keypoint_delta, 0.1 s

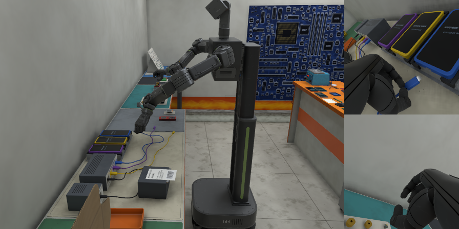R -129 483 2114, -50 84 22, -72 -54 44, 7, tips 15 25 91, 15 53 92, 6 37 62, -8 34 55, -18 33 50. L -192 637 1436, -13 99 6, 41 0 91, 0, tips 14 -30 90, 16 -43 91, 6 -38 53, -9 -36 47, -18 -35 42. Base. Camera 681, 0 34 94, 100 1 0

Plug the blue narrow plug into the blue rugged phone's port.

R500500500504503498497498502t500500500i500500500m500500500l500500500 L501510494498499500499499499t501490495i502509494m500500500r500500500l501501501 B500500500
